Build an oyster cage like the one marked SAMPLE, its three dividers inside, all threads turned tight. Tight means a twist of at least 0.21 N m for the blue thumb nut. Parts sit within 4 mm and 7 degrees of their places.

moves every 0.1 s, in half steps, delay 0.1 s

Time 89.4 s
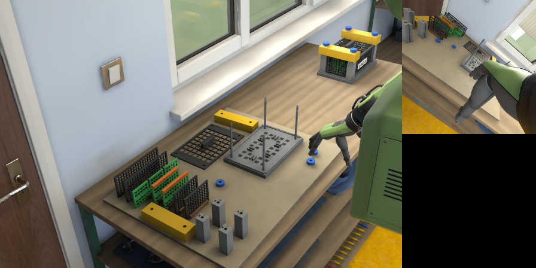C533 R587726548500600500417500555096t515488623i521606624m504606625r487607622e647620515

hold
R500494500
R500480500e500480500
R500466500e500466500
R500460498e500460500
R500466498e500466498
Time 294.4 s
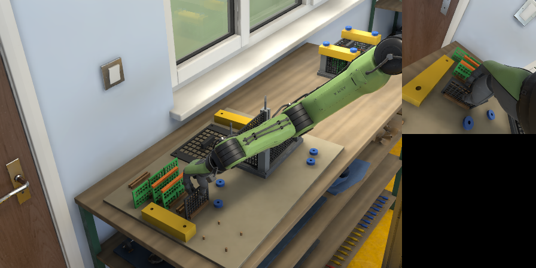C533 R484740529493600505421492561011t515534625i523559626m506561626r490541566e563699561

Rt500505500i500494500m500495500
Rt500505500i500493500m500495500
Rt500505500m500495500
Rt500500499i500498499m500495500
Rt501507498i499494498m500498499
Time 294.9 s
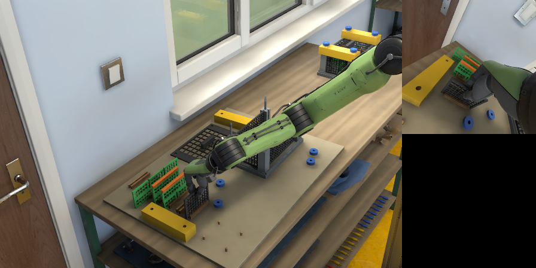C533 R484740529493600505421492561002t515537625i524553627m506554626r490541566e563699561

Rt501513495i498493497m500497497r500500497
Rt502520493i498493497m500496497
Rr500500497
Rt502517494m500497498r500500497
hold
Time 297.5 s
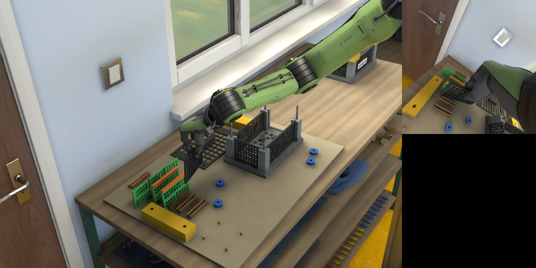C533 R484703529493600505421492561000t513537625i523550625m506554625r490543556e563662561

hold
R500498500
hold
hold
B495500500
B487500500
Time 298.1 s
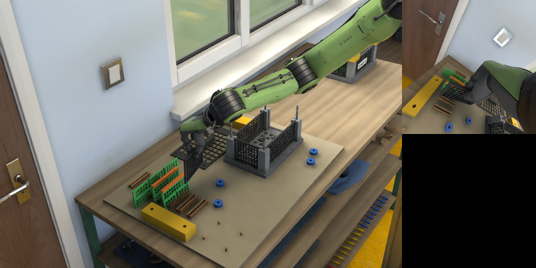C533 R484703530493600505421492561000t514537625i523550625m506554625r490543556e564662562

B478500500
B470500501
Ri500497499 B462500501
B454500501
B447500500
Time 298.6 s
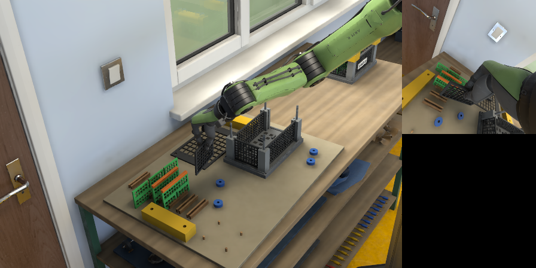C533 R494703543493600505421492561000t514537624i524551626m506554625r490543556e574662574

B441500501
B436500501
B432500501
B429500500
B427500500
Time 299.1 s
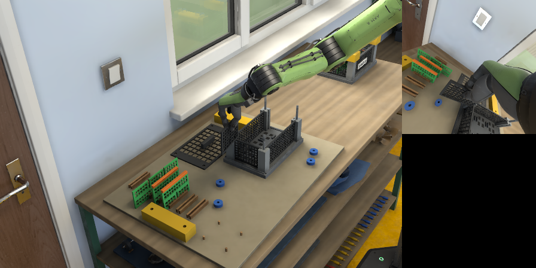C533 R516703569493600505421492560000t515537624i524551626m506554625r490543556e595662601

B427500500
B427500501
B429500501
B430500500
B434500500
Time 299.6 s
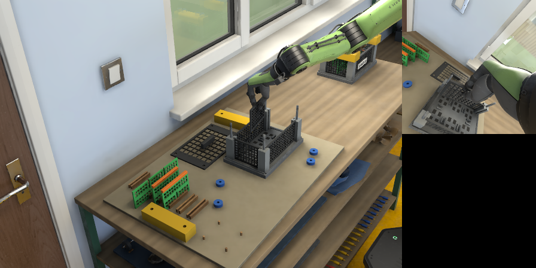C533 R540703598493600505421492560000t515537624i524551626m506554625r490543556e619662630

B438500500
Rt505518494i498495498 B444500501
B450500500
B457500500
B465500500
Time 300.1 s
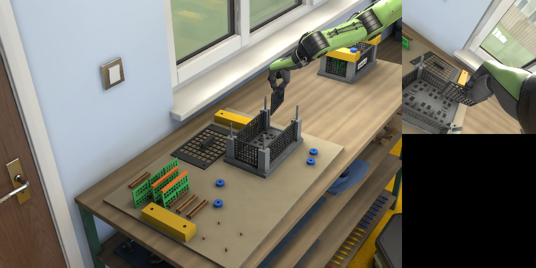C533 R557703620493600505421492560000t515537625i524551626m506554625r490543556e637662652

B473500501
B481500500
B490500500
hold
hold
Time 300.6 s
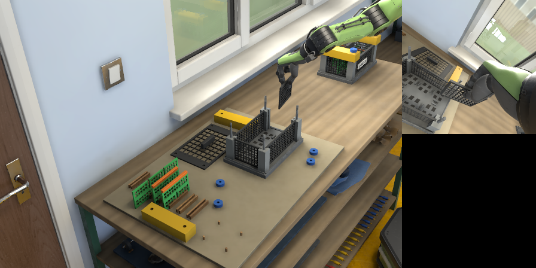C533 R563703627493600505421492560000t515537625i524551626m506554625r490543556e642662658

hold
hold
hold
R504508507502488507500
R505518512503474513500
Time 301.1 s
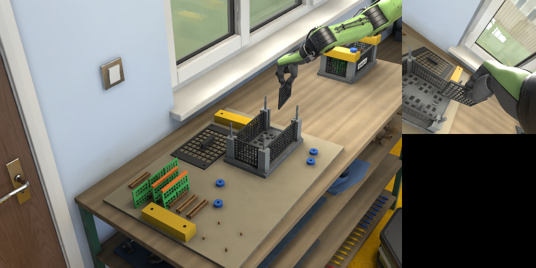C533 R563703627492600505419490558000t515537625i524551626m506554625r490543556e643662660

R511524521505460520500
R514522526505450524500
R518516527503446521500
R519508525502444519500
R516500520503444513500
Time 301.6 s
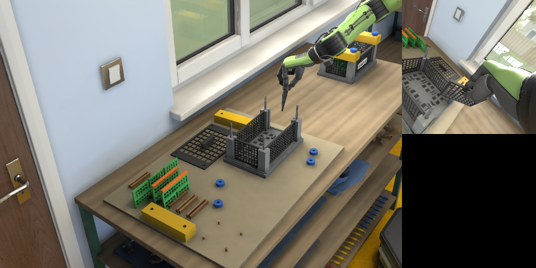C533 R565708633472596501406472518000t515537625i524551626m506554625r490543556e650654685

R511494515502446509500
R505486512503446503500
R502478507505446497500
R496472501506448493500
R488466491509450488500
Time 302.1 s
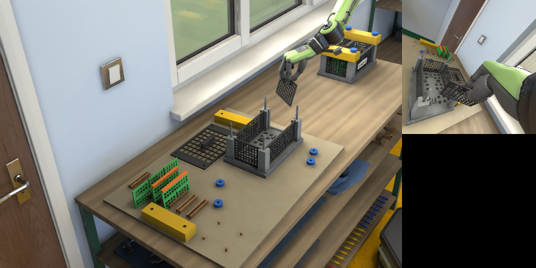C533 R566704635472596490409470471000t515537625i524551626m506554625r490543556e641625696

R480460481512452484500
R475456469514454483500
R474456463512460482500
R476456461512466484500
R481462467512476486500
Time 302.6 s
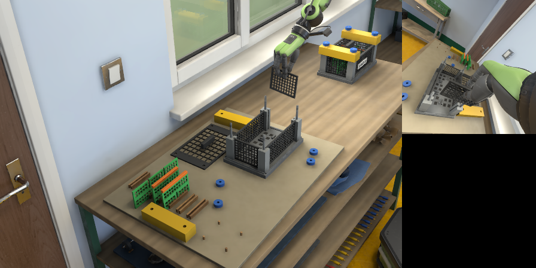C533 R561693628489599493424488436000t515537625i524551626m506554625r490543556e626598679

R486472474508484492500
R493484486503492495500
hold
hold
hold
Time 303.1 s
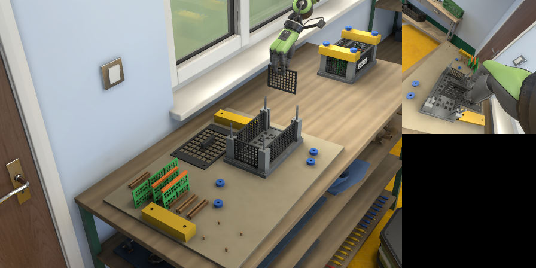C533 R559690625495600496429494430000t515537625i524551626m506554625r490543556e623593672

R500502500
R500514498e500514500
R500532498e500530500
R500546500e499542498
R498556500e499546496
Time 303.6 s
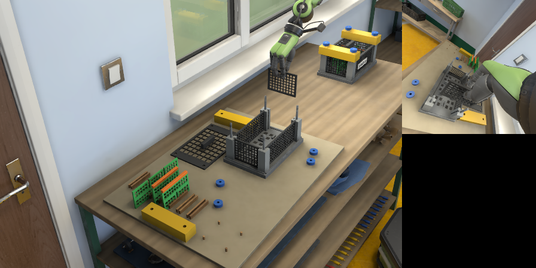C533 R560695625494600497429494430000t515537625i524551626m506554625r490543556e623599672

R498556500e499546496
R499554498e499546498
R499552498e500546498
R499550498e500546500
R498546500e500546502
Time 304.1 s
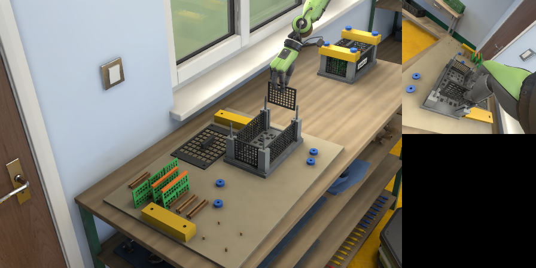C533 R560709625494600498428494430000t515537625i524551626m506554625r490543556e623611672

R496536499e501544504
R496518499t505519493i499496498e501526502
hold
hold
hold
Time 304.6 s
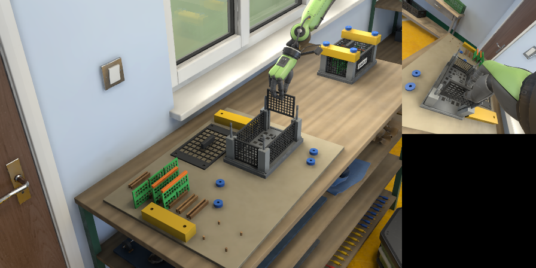C533 R559713625494600496429494430000t515538625i524551626m506554625r490543556e623617672

hold
R502500500500498500500
hold
R502500500
hold
hold
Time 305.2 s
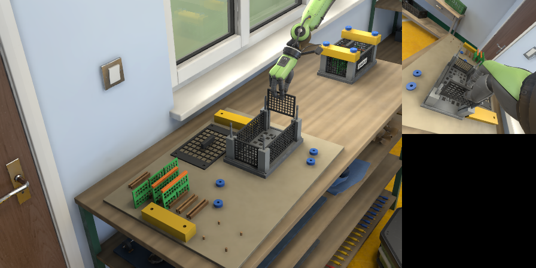C533 R559713625494600496430493429000t515538625i524551626m506554625r490543556e623617673

hold
R500502500
R500504500
R500506500
R500506500
R500506500
R502508499
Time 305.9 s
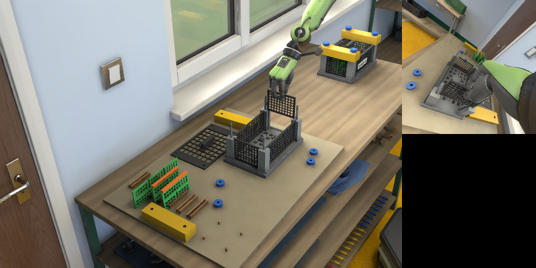C533 R559715625494600496429494429000t515538625i524551626m506554625r490543556e623619673

R500508498
R500506500
R500506500
hold
hold
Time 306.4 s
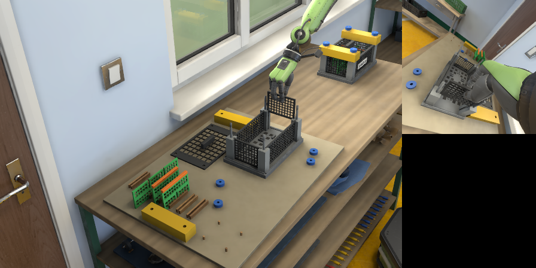C533 R559717625494600496429494429000t515538625i524551626m506554625r490543556e623621673

hold
R500502500
R500512500e499510498
R500528500e499526498
R500544500e499540498
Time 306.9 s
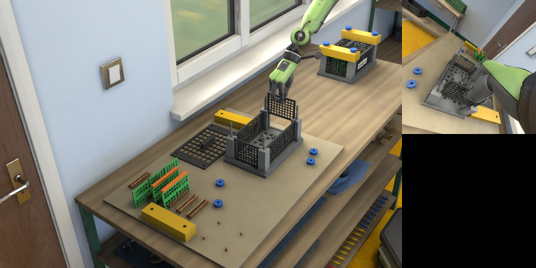C533 R559719625494600497429494429000t515538625i524551626m506554625r490543556e623623673

R500554498e499546496
R500560498e498546493
R499554498500498500500e497544495
R499548498e500546498
R498536500e501544504
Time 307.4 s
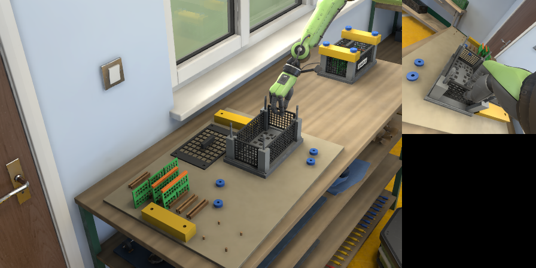C533 R560733625494600498430495429000t515538625i524551626m506554625r490543556e623636672

R498520500e501528504
hold
hold
hold
hold
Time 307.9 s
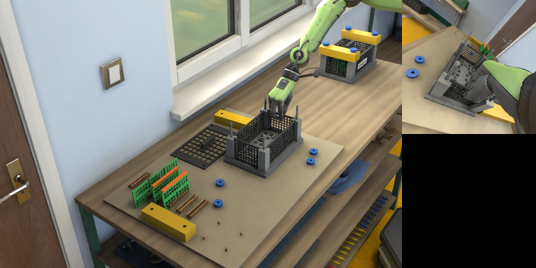C533 R559735625495600497430494429000t515538625i524551626m506554625r490543556e623639672

hold
hold
R500502500
R500504500
R500506500
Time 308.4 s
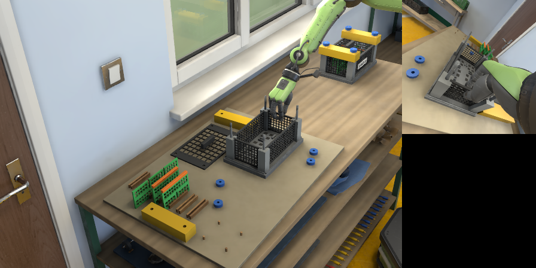C533 R559736625495600497430494429000t515538625i524551626m506554625r490543556e623640672

R500506500
hold
R502504500
hold
hold
R500500500
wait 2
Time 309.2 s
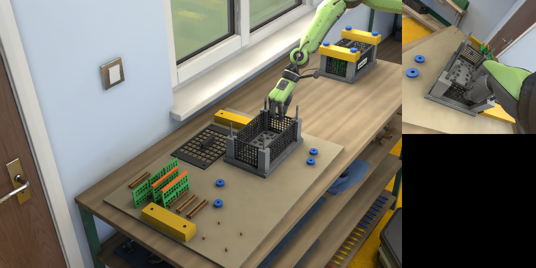C533 R559736625495600497430494429000t515538625i524551626m506554625r490543556e623640672

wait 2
Rt502511497i500498500m500497499
Rt500501500i500500501m500499500
Rt500498500i500501500m500501500
Rt500497499i500502500m500502499
Rt500497500i501507502m500504500
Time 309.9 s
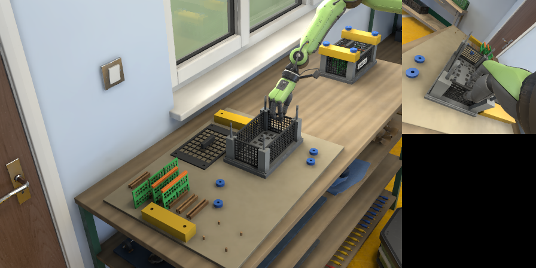C533 R559736625495600497430494429003t514535625i524551626m506555625r490543556e623640672

R500500500t501495499i500511500m500507500r500499502
Rt501493500i500514499m500507500r500499505
Rt501497500i500511500r500498506
Ri500504499r500498506
Ri500499499r500499505
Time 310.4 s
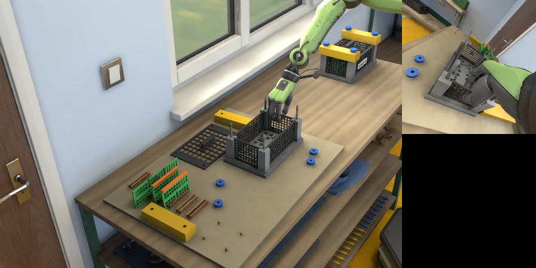C533 R559736625495600497430494429021t515529625i524566626m506563625r490541562e623640672

Rt500501500
Ri500499500
Rr500500501
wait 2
R500496500
R500486500e500486500
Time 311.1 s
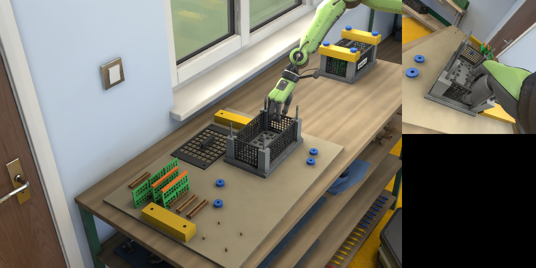C533 R559736625495600497430494429018t515530625i524563625m506564625r490540566e623640672

R502470500e500470500
R502454500e501458502
R502442500e501454504
R502440500e501454504
R504446501e501454502
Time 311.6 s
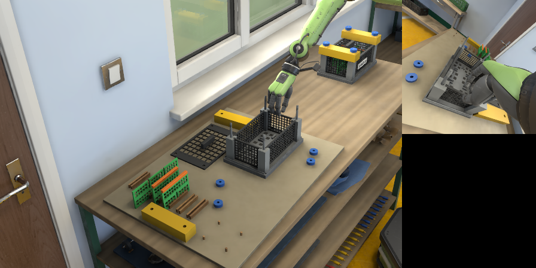C533 R559726625495600496430493429018t515530625i524563625m506564625r490540566e623630673

R504450501e500454500
R504454501e500454500
R504464501e499456498
R504480501e499474498
hold
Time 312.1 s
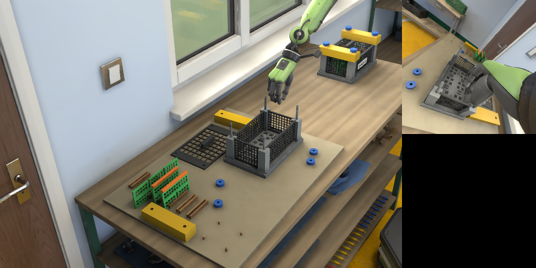C533 R559715625494600497430494429018t515530625i524563625m506564625r490540566e623619672

hold
hold
hold
hold
B503500500
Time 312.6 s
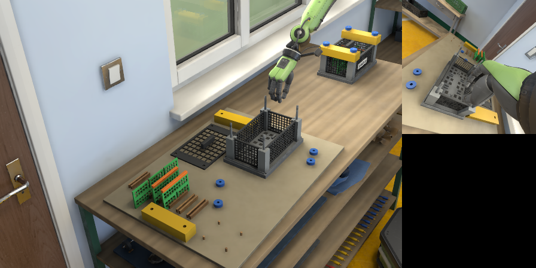C533 R559715625495600497430494429018t515530625i524563625m506564625r490540566e623619672

B510500500
B519500500
B528500500
B536500500
B543500500
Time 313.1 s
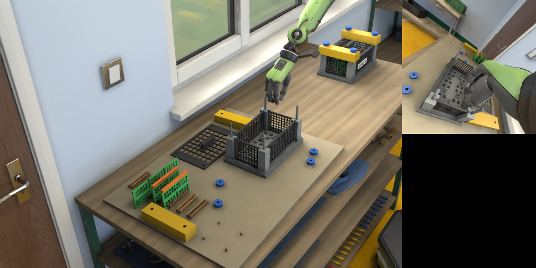C533 R554715618494600497430494429018t515530625i524563625m506564625r490540566e616619664

B550500500
B556500500
B562500500
B566500500
B570500500
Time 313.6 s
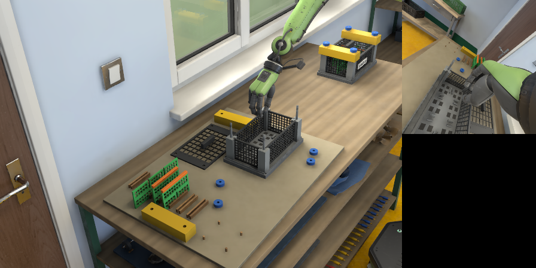C533 R536715596494600497430494429018t515530625i524563625m506564625r490540566e597619640

B572500500
B574500500
B573500500
B573500500
B570500500
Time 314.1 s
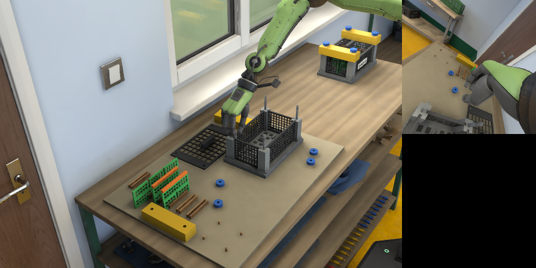C533 R512715566495600497430494429018t515530625i524563625m506564625r490540566e574619611

R502498500 B568500500
B563500500
B558500501
B552500501
B545500500
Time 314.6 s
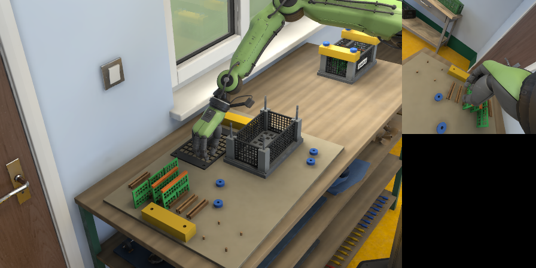C533 R491715540495600497430494429018t515530625i524563625m506564625r490540566e553619585

B538500500
B531500500
B522500500
B513500500
hold
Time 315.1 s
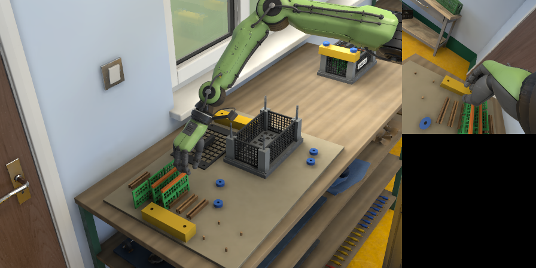C533 R480715527495600497430494429018t515530625i524563625m506564625r490540566e544619574

hold
hold
hold
hold
hold
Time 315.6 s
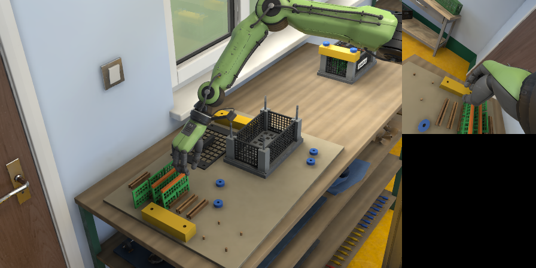C533 R480715527495600497430494429018t515530625i524563625m506564625r490540566e544619574

hold
hold
R493500519492510506500t500499500i500501500m500501500
R483504537486520515500
R476510556480532524500
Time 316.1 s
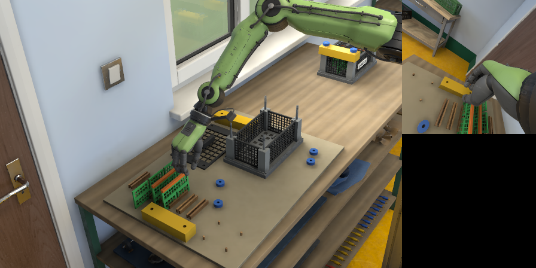C533 R479715529491599494427489432019t515530625i524564625m506564625r490540566e546622580

R468514564474542529500
R462520563476550529500
R457528551479554526500
R451534540484558523500
R445536532490560516500
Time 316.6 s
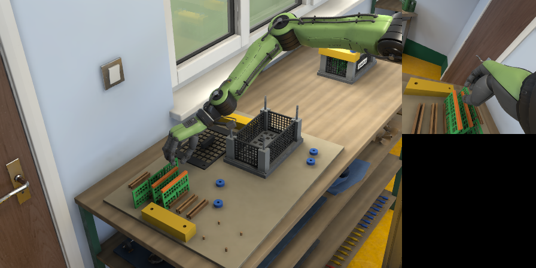C533 R468720544463592485413460472020t515529625i524564625m506565625r490540566e561654595

R441532523494560507500
R440528518497560497500
R443520515498560489500
R449508516498556481500
R458498519498554475500
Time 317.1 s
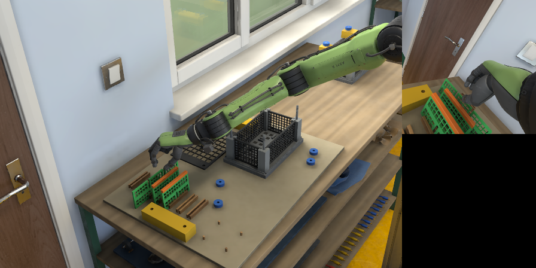C533 R454728550461592502410461521020t515529625i524564625m506565625r490540566e560678572

R472492522495548470500
R484486523493542469500
R495484521493536471500
R504484517493526478500
R507488512494516484500
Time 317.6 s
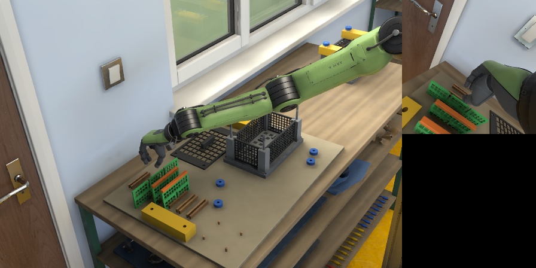C533 R450726554488599506418487556020t515529625i524564625m506565625r490540566e548669551

R504492507496508491500
hold
hold
hold
R500492500
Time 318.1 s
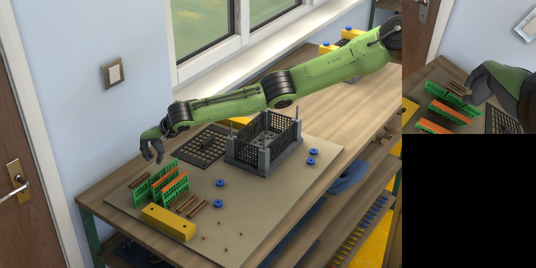C533 R451725555494600505421493560020t515529625i524564625m506565625r490540566e546666549

R498486500
R498484500500502502500
R498488500
R500494502
hold
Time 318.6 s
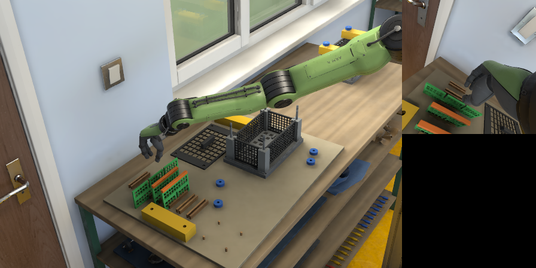C533 R450723555494600505421492561020t515529625i524564625m506565625r490540566e546666550

R500498500
hold
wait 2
R502504500
R502516500e500518500
R502532500e500534500
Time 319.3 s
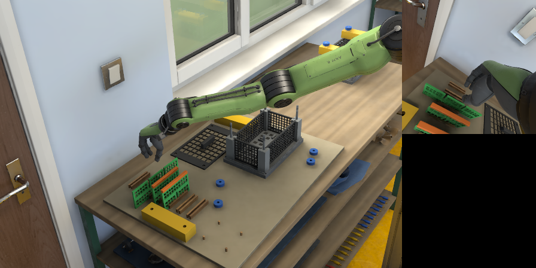C533 R450724555493600505421492561020t515529625i524564625m506565625r490540566e546667550

R500548498e500542498
R499550498e500544498
R498550500e500546498
R500548500e500546500
R500546500e500546500
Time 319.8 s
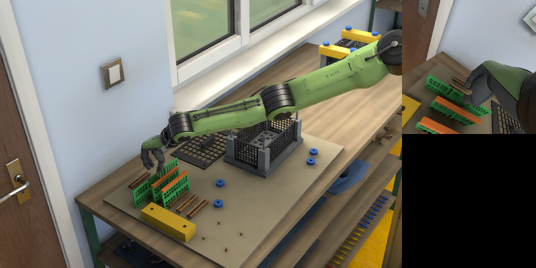C533 R450737555493600504421492561020t515529625i524564625m506565625r490540566e546679549

R500542500e500546500
R500532500e500544502
R500516500e500526502
Re500508502
hold
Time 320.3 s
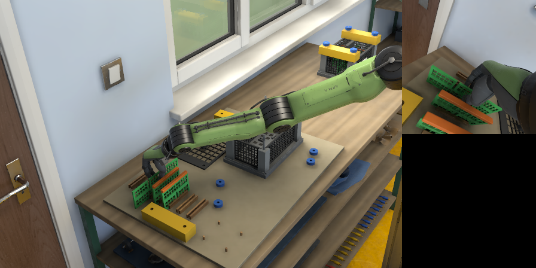C533 R450743555494600505421492561020t515529625i524564625m506565625r490540566e546687550

hold
hold
Rt500504500i500497500m500498500
Rt500506500i500495500m500496500
Rt500506500i500495500m500496500
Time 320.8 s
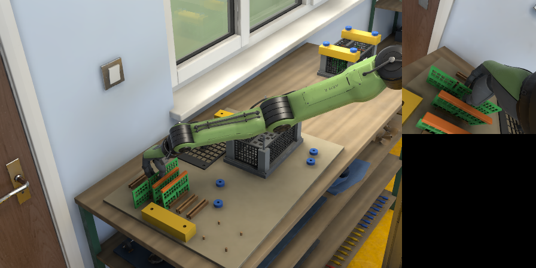C533 R450743555494600505421492561015t515532625i524562625m506563625r490540566e546687550

Rt500505500i500495500m500496500
Rt500505500i500495500m500496500
Rt500505500i500494500m500496500
Rt500505500i500494500m500495500
Rt500501499i500499499m500495500
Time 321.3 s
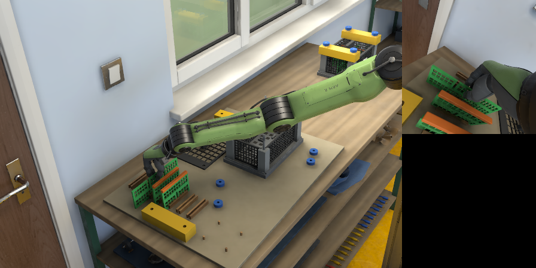C533 R450743555493600505421492561003t515538625i524555626m506556625r490540566e546687550

Rm500495500
Rt500508498i499495499m500499499
Rt501515496i499493499m500498498r500500498
Rt502520494i498490497m500496497r500500497
Rt502518494m500494497r500500497
